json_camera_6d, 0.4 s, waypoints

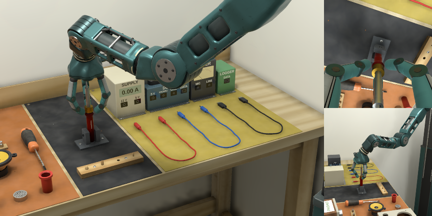R -196 -3 1449, 1 89 45, 23 43 -87, 30, tips 0 -23 152, 20 12 153, -20 12 152. Base. Camera 749, -2 -90 -44
{"arm": {"position": [-0.196, -0.003, 1.449], "rotation": [0.972, -0.117, 0.202, 0.233, 0.432, -0.871], "gripper": 0.030, "thumb": [0.000, -0.023, 0.152], "index": [0.020, 0.012, 0.153], "middle": [-0.020, 0.012, 0.152]}, "base": [0.000, 0.000, 0.000]}

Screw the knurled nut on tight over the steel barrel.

{"arm": {"position": [-0.196, -0.004, 1.448], "rotation": [0.973, -0.116, 0.200, 0.231, 0.430, -0.873], "gripper": 0.020, "thumb": [0.000, -0.018, 0.152], "index": [0.015, 0.009, 0.153], "middle": [-0.016, 0.010, 0.152]}, "base": [0.000, 0.000, 0.000]}
